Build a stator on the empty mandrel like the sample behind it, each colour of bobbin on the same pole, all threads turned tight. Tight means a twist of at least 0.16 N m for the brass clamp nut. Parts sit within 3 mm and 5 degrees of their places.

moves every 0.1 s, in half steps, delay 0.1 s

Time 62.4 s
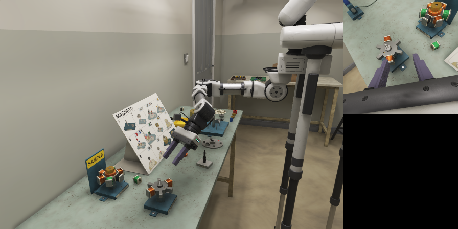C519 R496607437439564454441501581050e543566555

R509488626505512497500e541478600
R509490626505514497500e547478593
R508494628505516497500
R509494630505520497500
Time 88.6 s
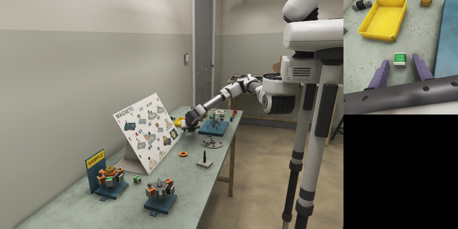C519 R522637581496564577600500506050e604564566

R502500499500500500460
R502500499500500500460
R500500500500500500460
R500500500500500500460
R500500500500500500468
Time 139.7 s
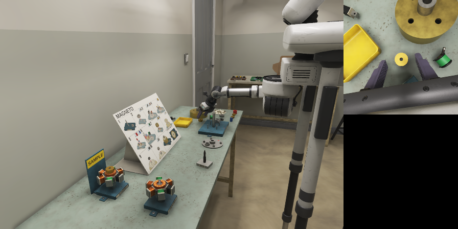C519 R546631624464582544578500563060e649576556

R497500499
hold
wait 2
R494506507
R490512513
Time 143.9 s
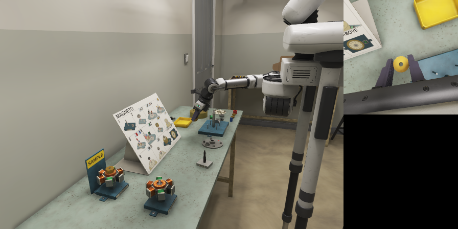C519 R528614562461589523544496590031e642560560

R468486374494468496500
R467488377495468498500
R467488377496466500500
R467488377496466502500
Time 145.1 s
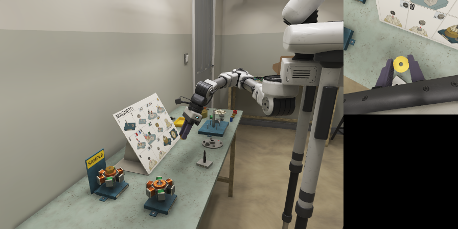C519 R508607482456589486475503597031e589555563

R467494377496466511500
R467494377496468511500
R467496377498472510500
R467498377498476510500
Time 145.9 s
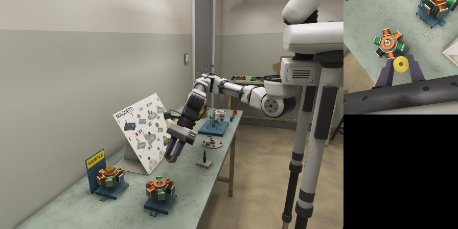C519 R494606430455582466440500580031e545556538

R487520456
R494518487498500501500
hold
hold
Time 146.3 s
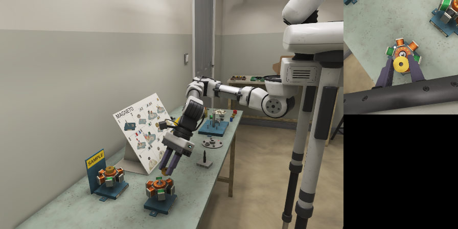C519 R492610418454582465439500579031e536558529

R500500500
hold
R497500499
R488500492
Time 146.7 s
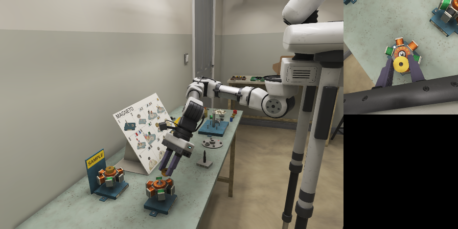C519 R491610418454582465439500579031e536559529

R477502484502500499500
R473506484
R478508486
R488508492
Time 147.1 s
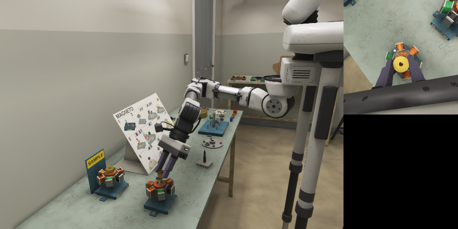C519 R488611416455582465439500579031e534559525

R494506496
hold
hold
R500500500
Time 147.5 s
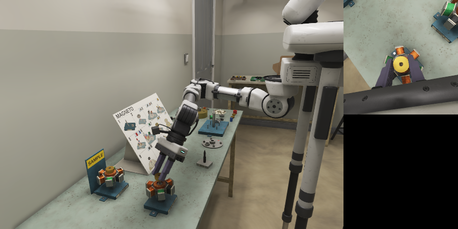C519 R486612415454582465439500579031e533560524

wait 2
R500502500
R500504500
R500506500
R502508499
R502508499
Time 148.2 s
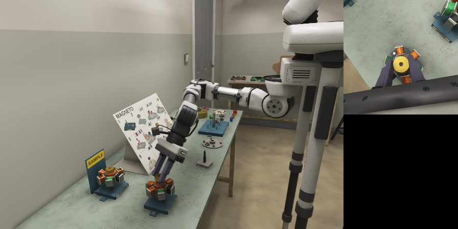C519 R486613415454582465439500579031e533561524

R500508500
R500510500
R502510499
hold
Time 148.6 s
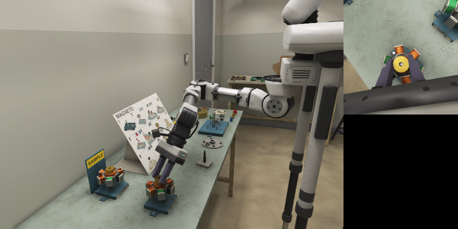C519 R486615415454582465439500579031e533562524

hold
R500500500500500500500
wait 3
R500500500500500500514
hold
hold
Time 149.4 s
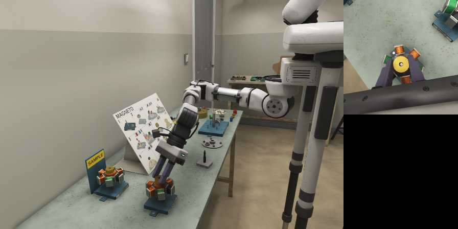C519 R486615415454582465439500580031e533562524

hold
R500502500502500495500
R500508500511500484500
R503508501519498474500
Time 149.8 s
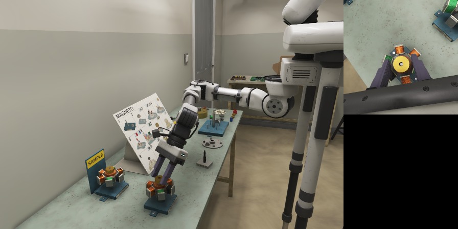C519 R486615415455583466439500580045e533562524

R503506503527498466500
R503504503529500461500
R503502503530500460500
R503502503529500463500
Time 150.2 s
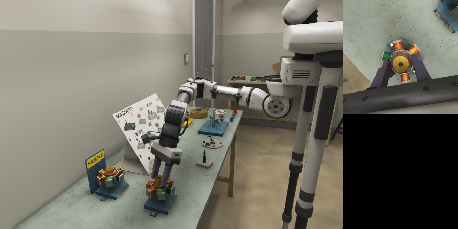C519 R486617415476595481439500579045e528556514

R503502503525500467500
R503502503517500475500
R503502501510500487500
R500500500
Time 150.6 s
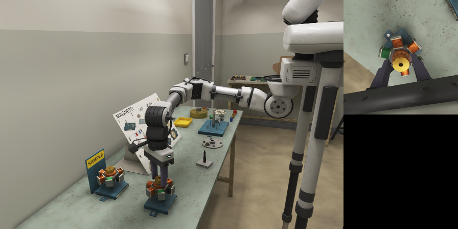C519 R487617416499600498439501579045e523555501

hold
hold
R501498502
R502494504500500500460
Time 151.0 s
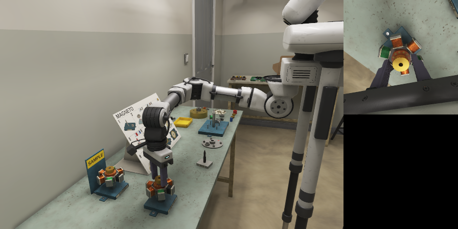C519 R487617416501600500439501579045e523555500

R501494502500500500460
R500498500500500500460
hold
R500500500500500500466
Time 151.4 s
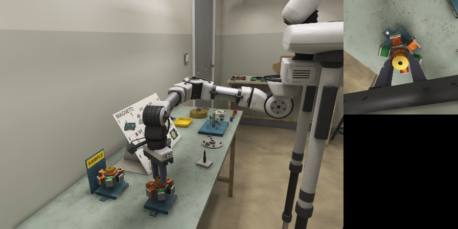C519 R488616416501600500439501579031e523554500

hold
R498500501500508500500
R498502501501542502500
R498502501503582501500
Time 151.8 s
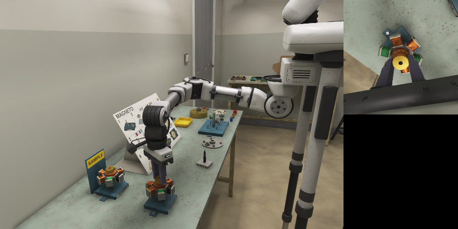C519 R488616416501600500443501582031e523554500

R499502503502602499500
R499502503502606499500
R499502503503606501500
R499502503503606501500
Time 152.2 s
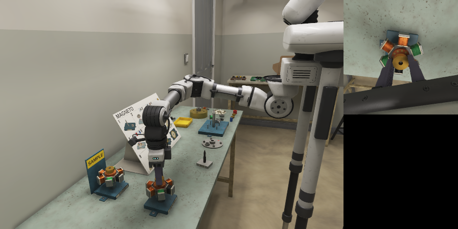C519 R487616416501600499512501599031e523552500

R499502503503606501500
R501502502502608499500e502490499
R501502502502608499500
R499502503502606499500
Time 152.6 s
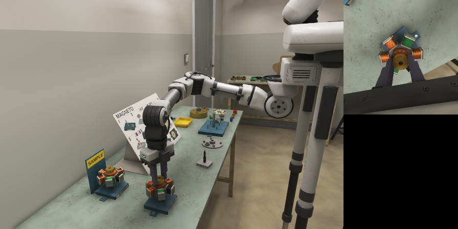C519 R487616416501600499578500563031e524549500

R499502503504606498500
R501502502504600498510
R502502504502564499500
R502502504502524499500
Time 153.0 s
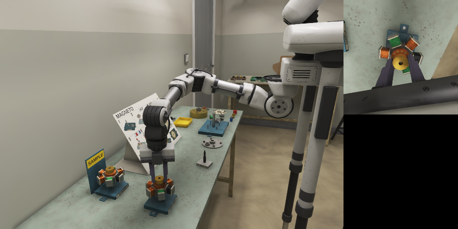C519 R487616416500600499600500496031e525545499

hold
hold
R500500500
R499500498500492500500
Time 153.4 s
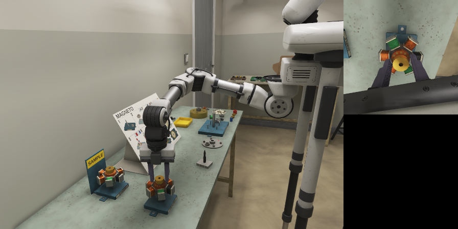C519 R487617416500600500600500491041e525544499

R499500498500452500500
R500500500500408500500
R500500500500386500500
R500500500500382500500
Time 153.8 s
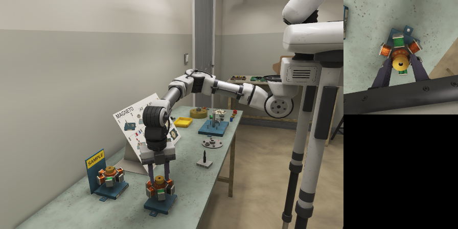C519 R487617416500600500594500534041e524546499

R502500499499382498500
R500500500497382499500
R500500500498382501500
R500500500498382501500
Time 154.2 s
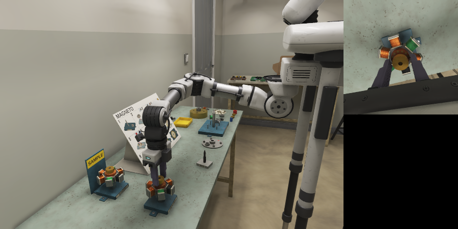C519 R487617416501600499536500593041e524550500

R500500500500382500500
R498500501500382500500
R500500500500382500500
R500500500497382499500
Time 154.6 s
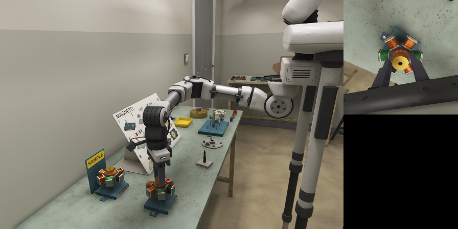C519 R487617416500600500453500588041e523553500

R500500500497382499500
R500500500498382501500
R500500500500382500500
R500500500500382500500
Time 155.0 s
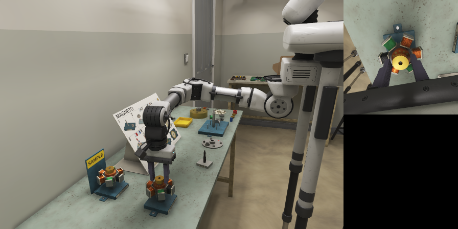C519 R487617416500600500402501522041e523556501

R500500500500382500500
R500500500498382501500
R500500500499382498500e499520503
R500500500499382498500
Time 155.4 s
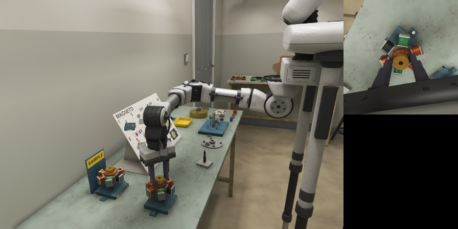C519 R487617416500600500420500441041e523558501

R499500498500382500500
R500500500498390501500
R500500500500430500500
R500500500500474500500
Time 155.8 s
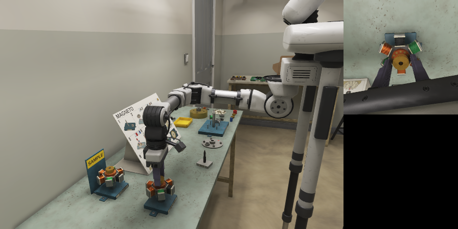C519 R487617416501600500487500401041e522560501

R500500500500496500500
hold
R500500500500500500460
hold
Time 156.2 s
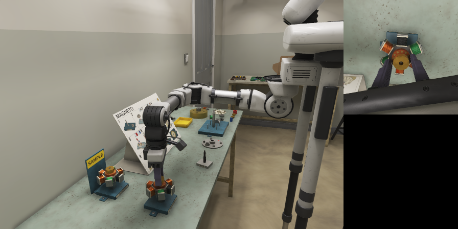C519 R487617416501600500492500400041e522561501

hold
hold
hold
hold
R501500502500508500500
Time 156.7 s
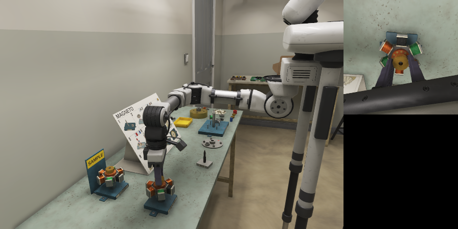C519 R487617416500600500492500400031e522561501

R501500502500548500500
R501500502502592499500
R501500502502614499500
R501500502502618499500
